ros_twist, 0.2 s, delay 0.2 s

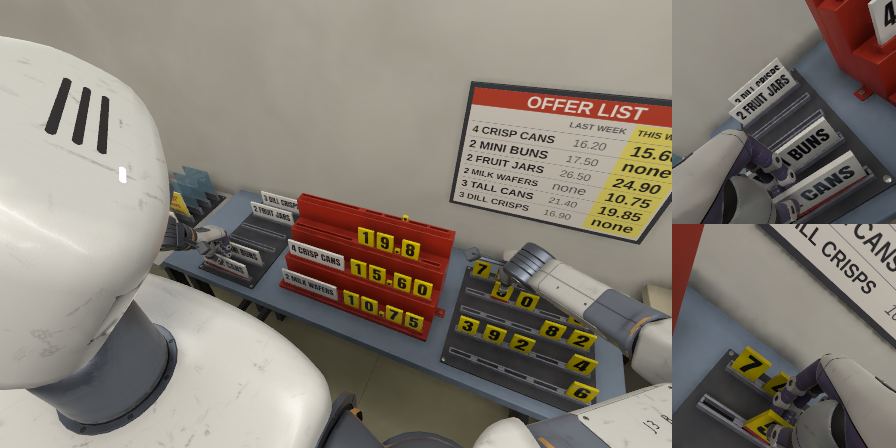R 643 -294 872, 4 0 -100, 100 0 4, 3, tips 15 36 125, 24 54 126, 6 53 126, -10 41 65, -21 39 59. L 452 414 867, 4 0 -100, -100 1 -4, 1, tips 15 -37 124, 24 -53 126, 6 -54 125, -10 -40 63, -21 -39 57. Base. Camera 25 -206 1571, 64 37 -67, 44 -90 -8

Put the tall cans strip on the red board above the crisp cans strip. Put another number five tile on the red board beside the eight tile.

right_twist: {linear: {x: -0.032, y: 0.066, z: 0.151}, angular: {x: 0.00, y: 0.00, z: 0.00}}
right_gripper: {position: 0.000}
right_thumb: {thumb_x: 0.000, thumb_y: 0.000, thumb_z: 0.000}
right_index: {index_x: 0.000, index_y: 0.000, index_z: 0.000}
right_middle: {middle_x: 0.002, middle_y: 0.001, middle_z: 0.006}
right_ring: {ring_x: 0.000, ring_y: 0.000, ring_z: -0.008}
right_little: {little_x: 0.000, little_y: 0.000, little_z: 0.000}
left_twist: {linear: {x: 0.016, y: -0.040, z: 0.137}, angular: {x: 0.00, y: 0.00, z: 0.00}}
left_gripper: {position: 0.000}
left_thumb: {thumb_x: 0.000, thumb_y: 0.000, thumb_z: 0.000}
left_index: {index_x: 0.000, index_y: 0.000, index_z: 0.000}
left_middle: {middle_x: 0.000, middle_y: 0.000, middle_z: 0.000}
left_ring: {ring_x: 0.000, ring_y: 0.000, ring_z: -0.012}
left_little: {little_x: -0.003, little_y: 0.001, little_z: -0.007}
cmd_vel: {linear: {x: 0.000, y: 0.000}, angular: {z: 0.00}}
